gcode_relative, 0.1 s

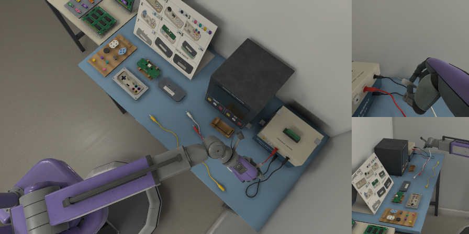R 623 -452 140, 49 -37 -79, -35 -91 21, 0, tips 17 36 104, 19 58 104, 7 33 77, -8 29 69, -17 31 62. Base. Camera 370 -277 1056, 22 21 -95, 64 -77 -2

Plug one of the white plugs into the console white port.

G91 G1 X7.4 Y1.4 Z-3.8 A-1.8 B1.6 C3.0 S0.4
